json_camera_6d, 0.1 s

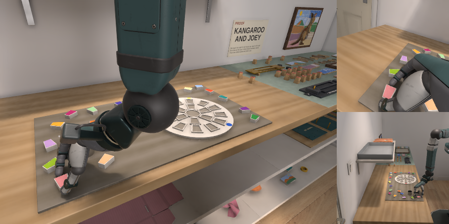R -194 121 374, -45 88 16, -60 -42 68, 19, tips 15 23 125, 15 71 125, 7 44 74. Base. Camera 318, 4 -88 -48
{"arm": {"position": [-0.194, 0.121, 0.374], "rotation": [-0.663, -0.208, -0.719, -0.601, -0.424, 0.677], "gripper": 0.019, "thumb": [0.015, 0.023, 0.125], "index": [0.015, 0.071, 0.125], "middle": [0.007, 0.044, 0.074]}, "base": [0.000, 0.000, 0.000]}

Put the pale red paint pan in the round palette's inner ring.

{"arm": {"position": [-0.194, 0.123, 0.375], "rotation": [-0.662, -0.210, -0.719, -0.601, -0.424, 0.677], "gripper": 0.013, "thumb": [0.015, 0.029, 0.125], "index": [0.015, 0.065, 0.125], "middle": [0.007, 0.044, 0.074]}, "base": [0.000, 0.000, 0.000]}
